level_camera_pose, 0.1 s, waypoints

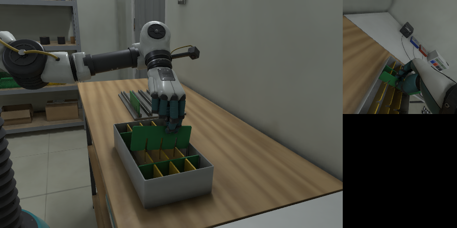R 5 258 596, -3 99 -10, 35 -8 -93, 0, tips 15 40 124, 24 53 126, 7 53 125, -10 43 56, -22 42 51. Base. Camera 375, 1 35 94, 100 -2 0
R501565399497599490535492407000t500500500i500500500m500500500r500500500l500500500 B500500500

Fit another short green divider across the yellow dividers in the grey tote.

R500567398502600492535492407000t501511496i498495498m499494497l501499500
